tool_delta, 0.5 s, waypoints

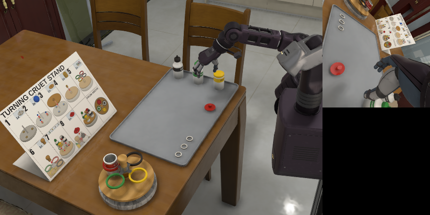R 99 967 1339, -7 97 22, -96 0 -30, 58, tips 12 4 105, 20 75 106, 5 75 105, -8 33 56, -18 33 50. Base. Camera 1901, -6 65 76, 100 9 0

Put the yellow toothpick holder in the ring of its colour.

R462422553501494502501t500500500i500500500m500500500r500500500l500500499 B500500500
